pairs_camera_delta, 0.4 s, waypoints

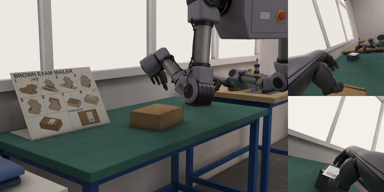R 371 -38 2175, -60 62 50, -28 -75 60, 42, tips 15 18 124, 23 75 126, 5 75 125, -13 76 122, -34 76 109. L 101 -55 1799, 37 74 56, 9 58 -81, 42, tips 15 -19 124, 23 -75 125, 5 -76 125, -13 -75 122, -34 -76 109. Base. Camera 1221, 0 -99 -16

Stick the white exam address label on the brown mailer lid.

R: position x=-11 y=+22 z=+26 rotation rx=+0.0 ry=-0.4 rz=-0.1 grip=+1 thumb thumb_x=+0 thumb_y=+0 thumb_z=+0 middle middle_x=+0 middle_y=+1 middle_z=+0 ring ring_x=+0 ring_y=+0 ring_z=+0 little little_x=+0 little_y=+0 little_z=+0 | L: position x=+0 y=+0 z=+0 thumb thumb_x=+0 thumb_y=+0 thumb_z=+0 index index_x=+0 index_y=+0 index_z=+0 middle middle_x=+0 middle_y=+0 middle_z=+0 ring ring_x=+0 ring_y=+0 ring_z=+0 little little_x=+0 little_y=+0 little_z=+0 | base forward=+0 left=+0 turn_left=+0.0
